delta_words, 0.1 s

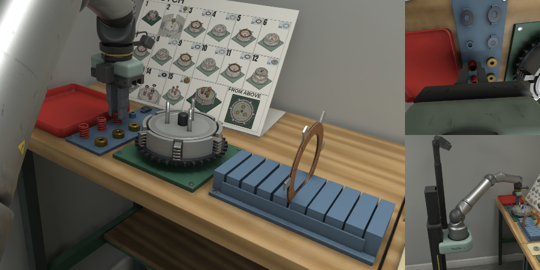R -163 343 817, 0 100 0, 83 0 -56, 19. Camera 372, 3 43 90, 100 -7 0

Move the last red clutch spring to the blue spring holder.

R right 0 open 10
